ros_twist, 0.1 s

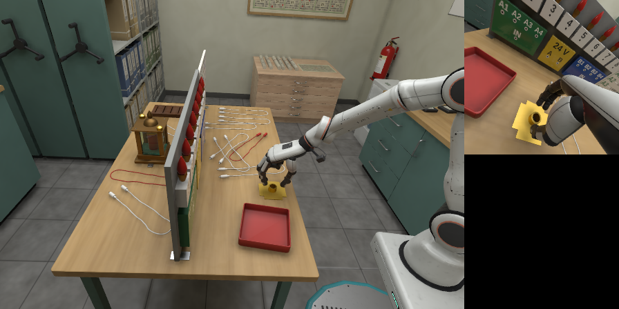R 520 -309 53, 6 2 -100, 100 -7 5, 50, tips 21 31 176, 33 102 178, 9 102 178, -14 57 94, -30 55 85. Base. Camera 641 538 753, 6 -82 -57, -99 -11 6

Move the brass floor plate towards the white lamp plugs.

twist: {linear: {x: -0.001, y: 0.000, z: -0.025}, angular: {x: 0.00, y: 0.00, z: 0.00}}
gripper: {position: 0.050}
thumb: {thumb_x: 0.000, thumb_y: 0.000, thumb_z: 0.000}
index: {index_x: 0.000, index_y: 0.000, index_z: 0.000}
middle: {middle_x: 0.000, middle_y: 0.000, middle_z: 0.000}
ring: {ring_x: 0.000, ring_y: 0.000, ring_z: 0.000}
little: {little_x: 0.000, little_y: 0.000, little_z: 0.000}
cmd_vel: {linear: {x: 0.000, y: 0.000}, angular: {z: 0.00}}
